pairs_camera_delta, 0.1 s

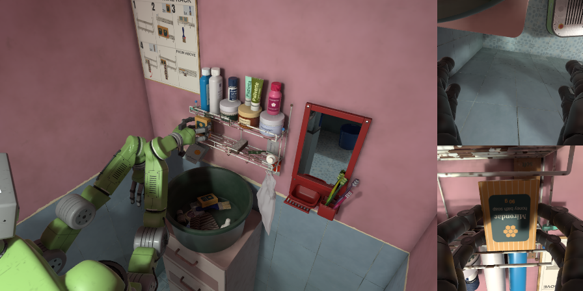R -71 -82 1105, 56 -39 73, -83 -32 46, 57, tips 18 -36 146, 18 37 147, -18 37 146, -18 -36 146. L -320 207 1195, 3 81 58, -48 52 -71, 126, tips 18 74 147, 18 -74 147, -18 -74 147, -18 74 147. Base. Camera 2055, -1 -82 -57

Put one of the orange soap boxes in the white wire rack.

R: position x=+14 y=-8 z=+22 rotation rx=-2.1 ry=-1.3 rz=+1.0 grip=-15 thumb thumb_x=+0 thumb_y=+18 thumb_z=-4 index index_x=+0 index_y=-28 index_z=-7 middle middle_x=+0 middle_y=-28 middle_z=-7 ring ring_x=+0 ring_y=+27 ring_z=-7 | L: position x=+0 y=+0 z=+0
